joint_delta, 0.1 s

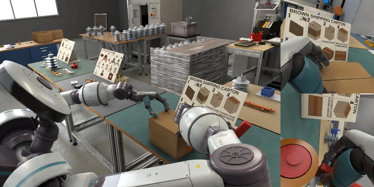R joints 149 48 -115 113 35 -81 30, 842 -301 194, 34 -78 -53, 92 40 0, 16, tips 23 40 153, 33 78 154, 9 76 153. L joints 109 58 -68 111 74 -36 69, 802 103 184, 6 -77 -64, -99 1 -11, 70, tips 21 -13 153, 30 -103 155, 6 -103 154. Torso joints 289. Base. Camera 26 -706 796, 57 72 -41, 77 -64 -5

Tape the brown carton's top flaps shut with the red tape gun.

R511475471529433479486485t499524491i499488496m499491497 L496498497498493502500504t495503499i500500500m498498501 B500500500
